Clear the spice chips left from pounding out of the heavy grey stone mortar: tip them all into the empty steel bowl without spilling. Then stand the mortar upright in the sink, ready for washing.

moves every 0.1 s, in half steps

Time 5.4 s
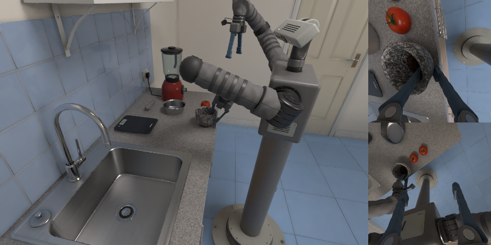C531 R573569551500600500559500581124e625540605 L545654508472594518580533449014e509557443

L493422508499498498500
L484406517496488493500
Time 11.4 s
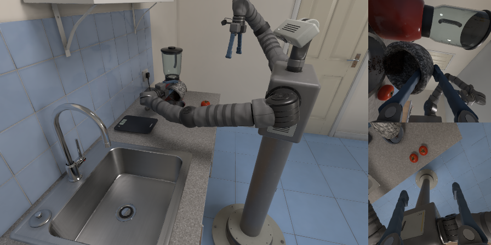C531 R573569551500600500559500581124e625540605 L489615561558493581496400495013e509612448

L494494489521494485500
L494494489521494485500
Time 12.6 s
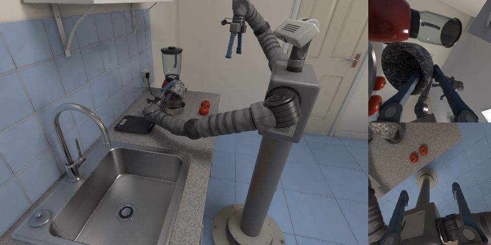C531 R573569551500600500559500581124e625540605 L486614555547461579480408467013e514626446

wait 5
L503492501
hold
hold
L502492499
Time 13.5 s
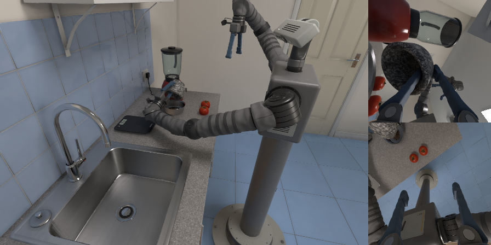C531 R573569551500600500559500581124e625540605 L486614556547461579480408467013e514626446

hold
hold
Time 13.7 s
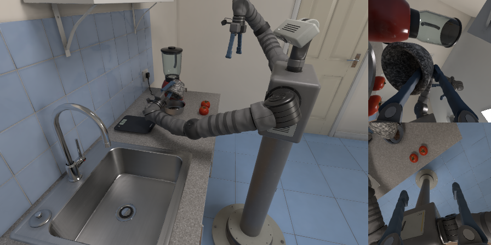C531 R573569551500600500559500581124e625540605 L486613555547461579480408467013e514626445

hold
L504494498498500501500
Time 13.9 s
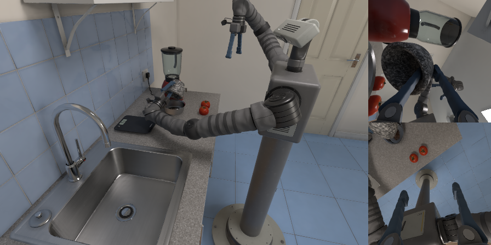C531 R573569551500600500559500581124e625540605 L486613555547461579480408467013e514626445

L502494495494500505500
L501494484483500511500
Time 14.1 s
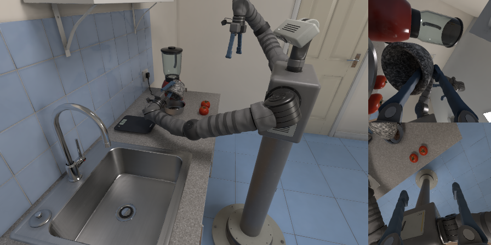C531 R573569551500600500559500581124e625540605 L486614555548465581482406470013e514626444

L499494471474500516500
L498496456467502519500
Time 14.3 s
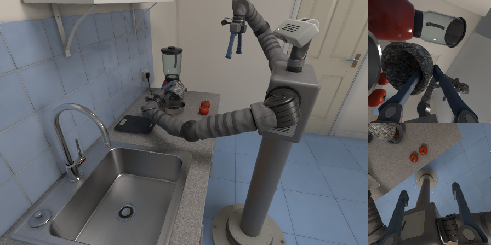C531 R573569551500600500559500581124e625540605 L486614553549472583486404476013e511625439

L496498444465502523500
L494498431463502524500
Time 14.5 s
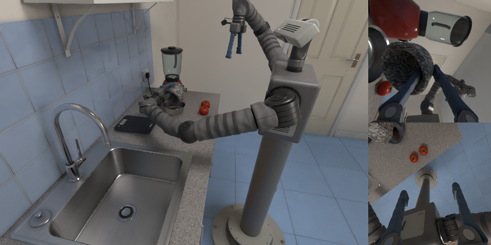C531 R573569551500600500559500581124e625540606 L485614548551489585494401491014e508621431

L493498420461502525500
L491498408461500525500
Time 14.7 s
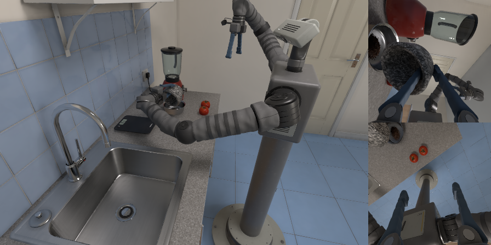C531 R573569551500600500559500581124e625540606 L485614541552503585501400503014e505616423

L491498399461502525500
L489500391461502525500
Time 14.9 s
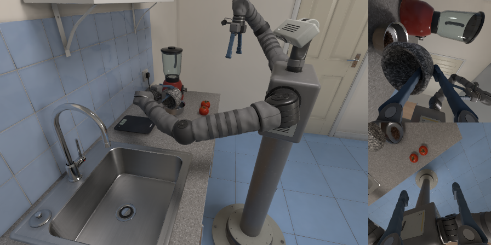C531 R573569551500600500559500581124e625540606 L484615532551518584509402515014e503610414

L489502387461502525500
L488504380461502525500e499418411
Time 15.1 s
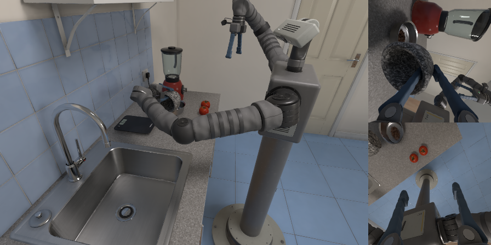C531 R573569551500600500559500581124e625540606 L483615523550532581516405527014e503603407

L485506375461500525500
L484506369459500526500
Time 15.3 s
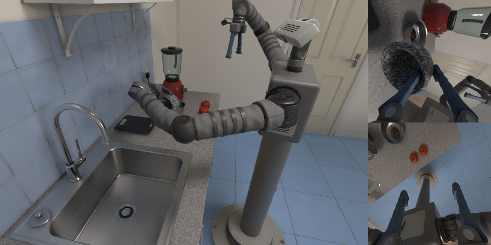C531 R573569551500600500559500581124e625540606 L482616512547544576523410538014e503597399

L482506365459500526500
L482506361459498526500
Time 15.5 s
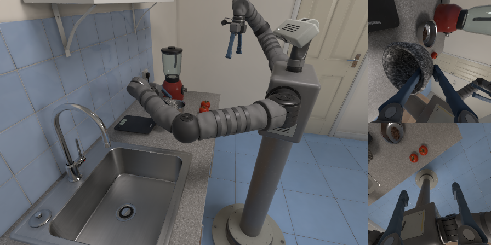C531 R573569551500600500559500581124e625540606 L481618501544557570529418549013e504591392

L480506357459498526500
L481506354459496526500
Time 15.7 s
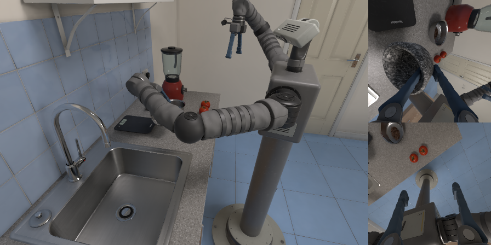C531 R573569551500600500559500581124e625540606 L480619489538568563535426558013e506586385

L481506354457496527500
L481508354457494527500
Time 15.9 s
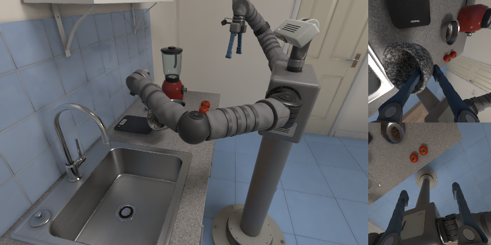C531 R573569551500600500559500581124e625540606 L479619480534575557538434565013e509581379

L480510353458492524500
L480512353458492524500
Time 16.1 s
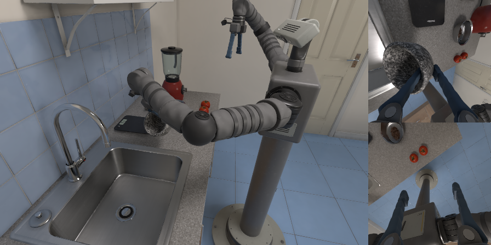C531 R573569551500600500559500581124e625540606 L477621465525586545541448575013e513578373

L480514353457492522500
L480514353456492523500
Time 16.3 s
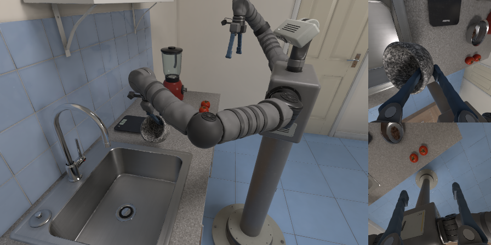C531 R573569551500600500559500581124e625540606 L476623453518592535542460582013e516576368

L481516354454492524500e537472454
L481518354453492522500e537476458
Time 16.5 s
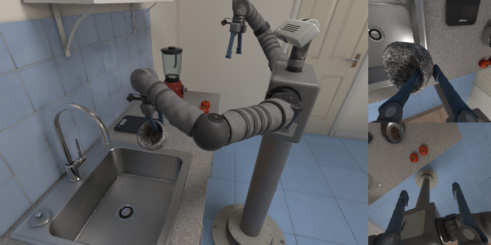C531 R573569551500600500559500581124e625540606 L475625441512597523542474587013e520574363

L481520359453492522500e534482462
L480526362453492522500e530492466
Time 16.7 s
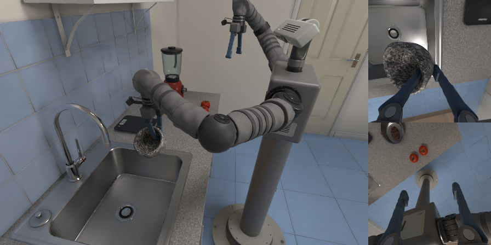C531 R573569551500600500559500581124e625540606 L474627432507599514542484590013e523573359

L482534370453492522500e527498470
L483554380452494520500e519506479
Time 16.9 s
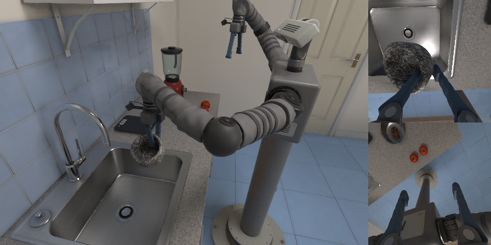C531 R573569551500600500559500581124e625540606 L472631418499600498539502592013e526573356

L484576396452494520500e510512488
L487600419455494517500e496520500
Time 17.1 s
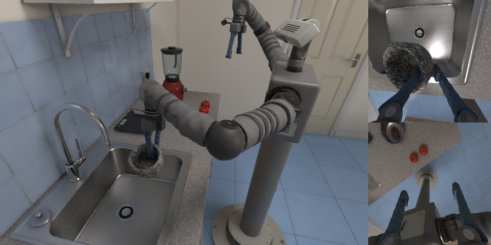C531 R573569551500600500559500581124e625540606 L471638410494599486537515591013e527574354

L490616442461494516500e486526512
L493626465472496510500e480532517
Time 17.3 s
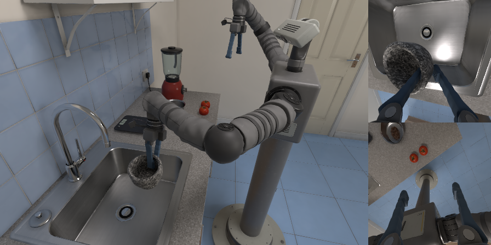C531 R573569551500600500559500581124e625540606 L471649405491597476535525590013e527577354

L496632479e479536520
L497634490e477540521
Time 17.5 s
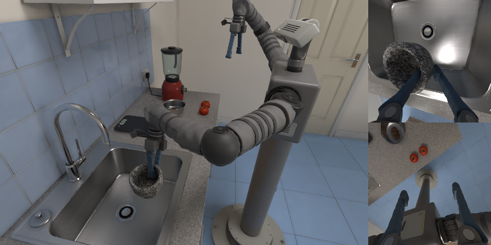C531 R573569551500600500559500581124e625540605 L470661404491596473534528590013e525580355

L497632495e476542524
L499626498e474542529
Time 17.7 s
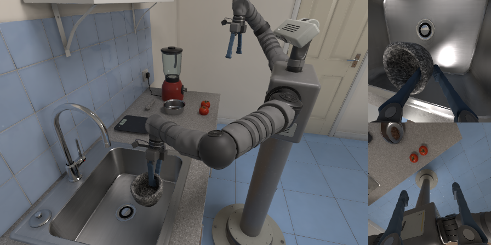C531 R573569551500600500559500581124e625540605 L470673404491596473534528590013e524584356

L499616498e474542532
L499596498e477536530
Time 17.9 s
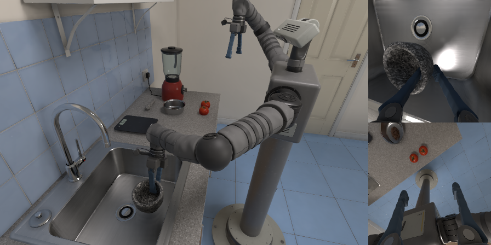C531 R573569551500600500559500581124e625540605 L470683404491596473534528590013e522587358

L497574499e480530526
L497548499e484520522
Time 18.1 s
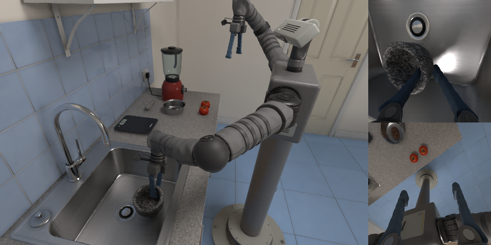C531 R573569551500600500559500581124e625540605 L470690403491596473534529590013e521590360

L499526498
hold
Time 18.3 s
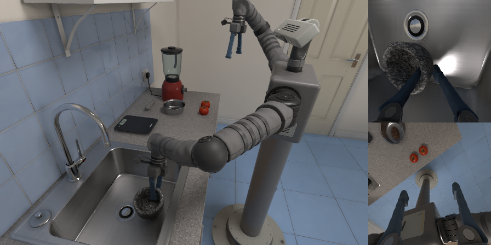C531 R573569551500600500559500581124e625540605 L470692403491596473534529589013e520592361

L500498500
hold
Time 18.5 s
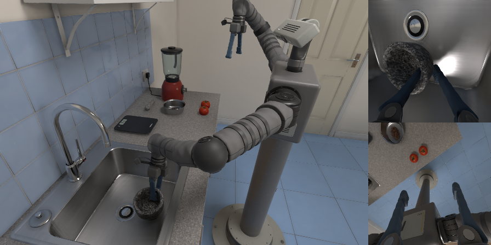C531 R573569551500600500559500581124e625540605 L470693403490596473534529589013e520592361

L500492500493500504500
L500492500491500505500
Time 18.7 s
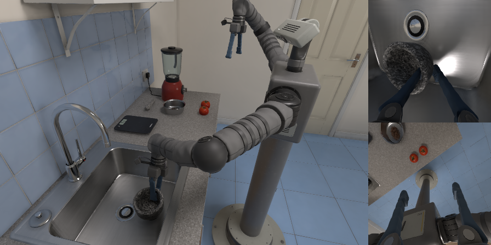C531 R573569551500600500559500581124e625540605 L470693403490595472534530589013e520592361

hold
L500492500493500504500
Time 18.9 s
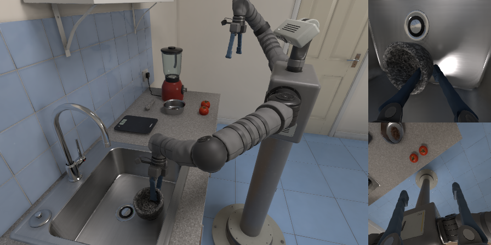C531 R573569551500600500559500581124e625540605 L470693403489595471534531589013e520592362

L500492500
hold
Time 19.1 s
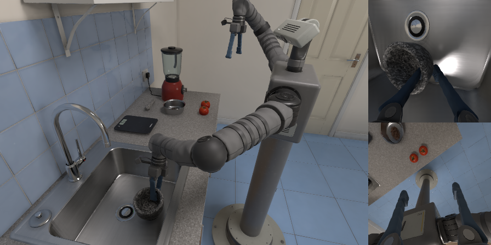C531 R573569551500600500559500581124e625540605 L470693403489595471534531589013e520592362

hold
L501492502494500501500
hold
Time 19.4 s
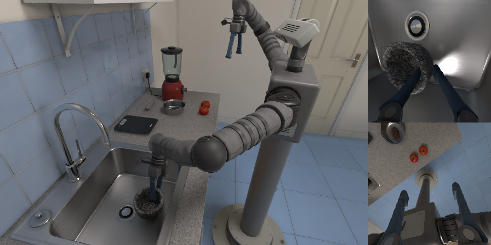C531 R573569551500600500559500581124e625540605 L470693403489595470534532589013e520592362

L500496500
L500500500495500503500
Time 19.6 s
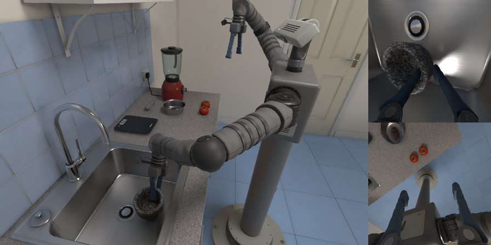C531 R573569551500600500559500581124e625540605 L470693403489595470534532589013e519592362

L500506500
L501506502
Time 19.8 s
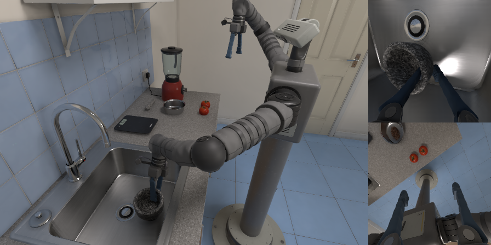C531 R573569551500600500559500581124e625540605 L470694403489595470534532589013e519593362

L501506502
L501506502
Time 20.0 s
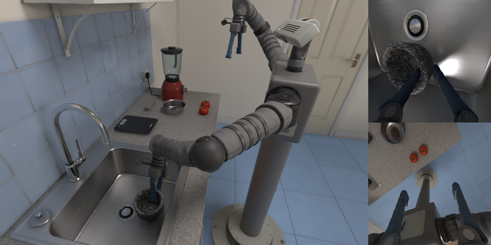C531 R573569551500600500559500581124e625540605 L470695403488594469533533588013e519593363

L500508500
L500490500498500501500
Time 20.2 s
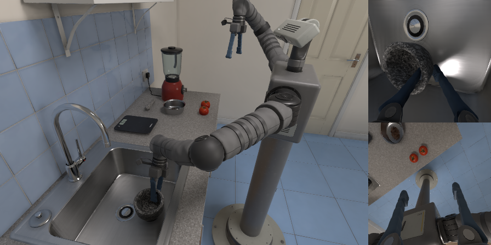C531 R573569551500600500559500581124e625540605 L470696403488594468533535588013e518593364

hold
hold
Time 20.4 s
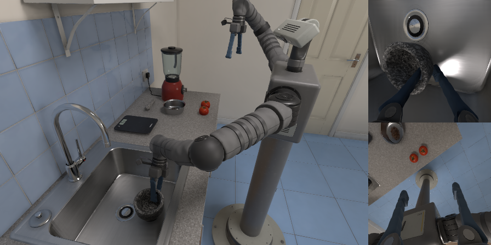C531 R573569551500600500559500581124e625540605 L470695403488594468534534588013e519593363

hold
hold
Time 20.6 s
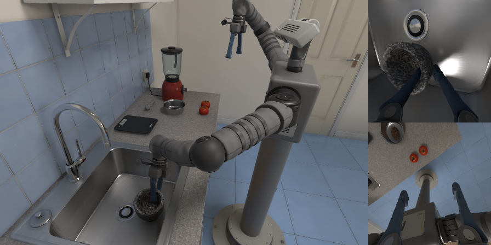C531 R573569551500600500559500581124e625540605 L470695403489594469533533588013e519593363

hold
L501496502
L500508500502500499538
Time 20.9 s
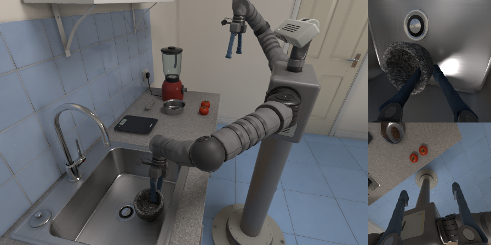C531 R573569551500600500559500581124e625540605 L470695403488594469533533588013e519593363

hold
hold
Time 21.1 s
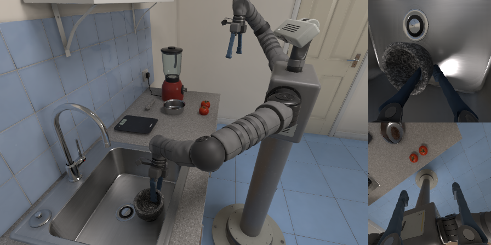C531 R573569551500600500559500581124e625540605 L470696404489594469533533588014e519593363

hold
hold
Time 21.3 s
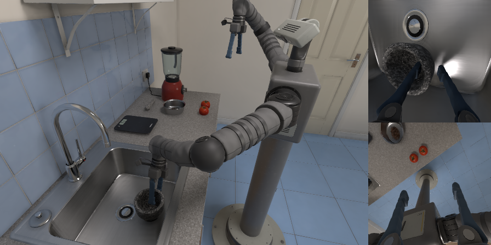C531 R573569551500600500559500581124e625540605 L470696403489595469533533588052e519594363

hold
L502500499
L503488501
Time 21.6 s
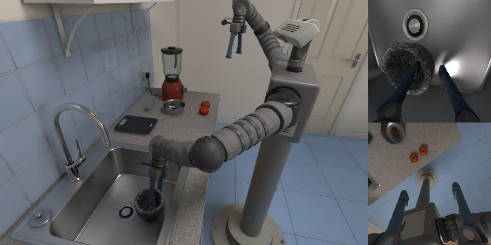C531 R573569551500600500559500581124e625540605 L470696403489595470533532588052e519594363

L501472502
L502446504
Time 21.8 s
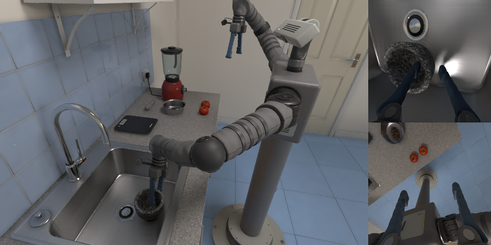C531 R573569551500600500559500581124e625540605 L470694403489595470534532588052e519593363

L503422505
L506400503
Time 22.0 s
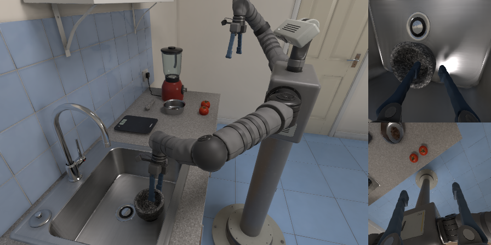C531 R573569551500600500559500581124e625540605 L470688404489595470534532588052e520591361

L508384503
L512374501504500498500
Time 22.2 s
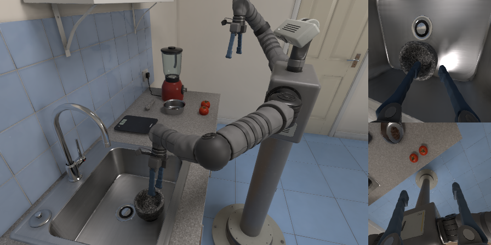C531 R573569551500600500559500581124e625540605 L471679404488595470533532589052e522587359

L514370497507500496500
L519370493515500494500
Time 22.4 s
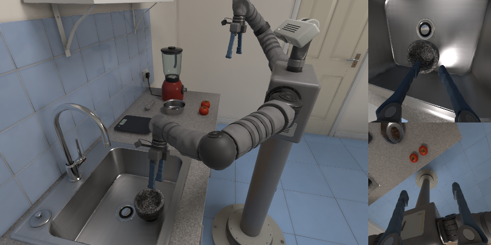C531 R573569551500600500559500581124e625540605 L472668404489595472534530589052e525584356

L524372490519500493500
L528376484520500492500
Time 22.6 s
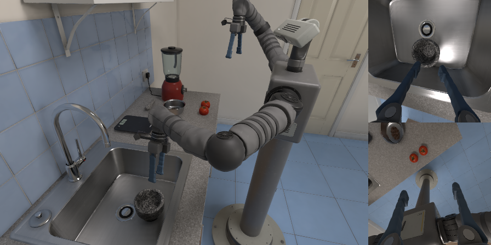C531 R573569551500600500559500581124e625540605 L474657403490597477534525591052e529582351

L530388480518500491500
L526412480512500494500
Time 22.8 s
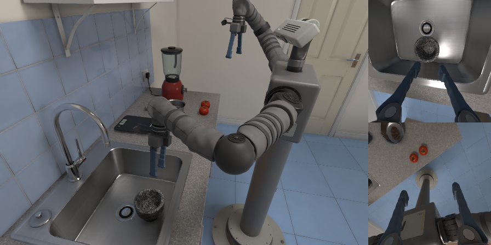C531 R573569551500600500559500581124e625540606 L476647401492598483535519592052e534581347

L521440485
L513468491503500496500
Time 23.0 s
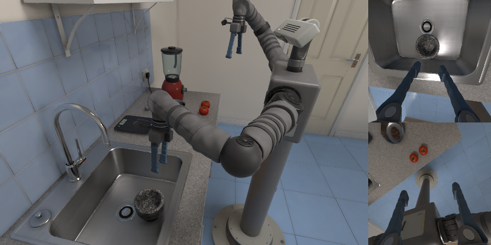C531 R573569551500600500559500581124e625540606 L478641400493599486535516592052e536580345

hold
L501496497
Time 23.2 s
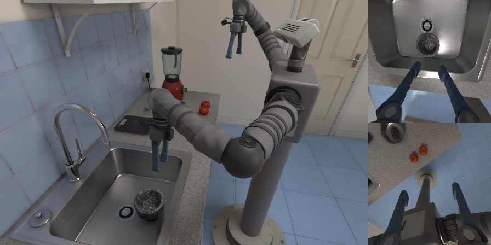C531 R573569551500600500559500581124e625540605 L479639399494599486535515592052e537580345

hold
hold
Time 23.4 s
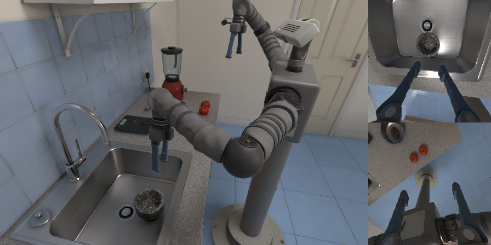C531 R573569551500600500559500581124e625540605 L479639399495599486535515592052e537580345

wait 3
L498502501
hold
hold
